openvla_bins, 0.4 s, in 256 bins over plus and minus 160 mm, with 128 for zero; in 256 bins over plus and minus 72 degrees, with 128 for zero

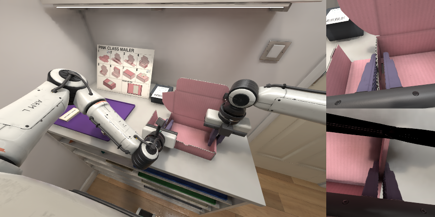R 210 149 465, 0 73 68, 93 25 -26, 9. L 32 69 548, 32 -25 91, 93 24 -27, 14. Base. Head 17 43. Camera 451, 0 -73 -68

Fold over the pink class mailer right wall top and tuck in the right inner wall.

128 128 128 128 128 128 15 129 99 94 114 125 135 27 128 128 128 128 128
